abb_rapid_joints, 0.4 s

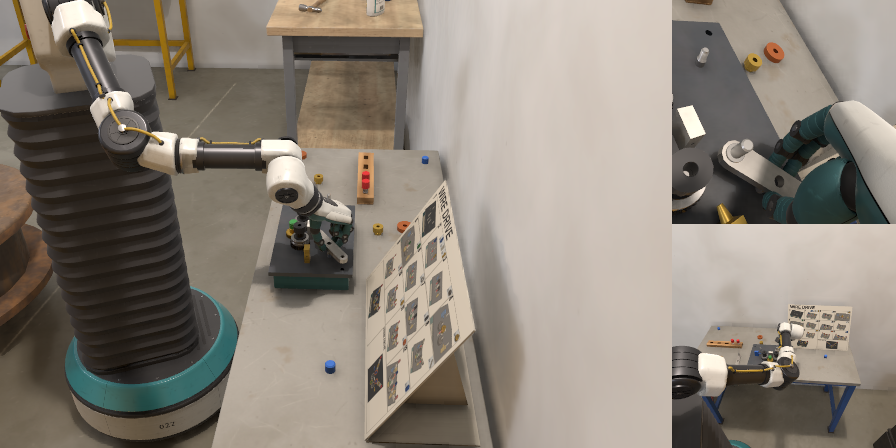R joints 8 54 72 73 -55 -35, 434 -571 893, 0 0 -100, 97 22 0, 18, tips 14 30 124, 24 62 125, 6 62 125, -10 43 56, -22 42 50. Torso joints 443. Base. Camera 89 -1609 1696, 27 78 -57, 94 -33 0
MoveAbsJ [7.8,53.9,71.6,73.1,-54.8,-34.5], vmax, fine, tool0;
g_MoveTo 17.6;
Set_thumb [14.4,29.6,124.2];
Set_index [23.6,62.1,125.1];
Set_middle [5.9,62.3,125.0];
Set_ring [-9.9,42.9,56.1];
Set_little [-21.9,42.0,50.5];
Set_torso [443.2];
Set_base [0.0,0.0,0.0];

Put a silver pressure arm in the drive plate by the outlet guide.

MoveAbsJ [8.1,53.0,70.3,72.8,-54.4,-35.5], vmax, fine, tool0;
g_MoveTo 2.8;
Set_thumb [16.1,41.3,121.3];
Set_index [22.7,55.9,123.4];
Set_middle [6.4,57.2,123.0];
Set_ring [-10.0,43.2,56.1];
Set_little [-21.4,41.6,50.7];
Set_base [-0.1,-0.1,0.0];
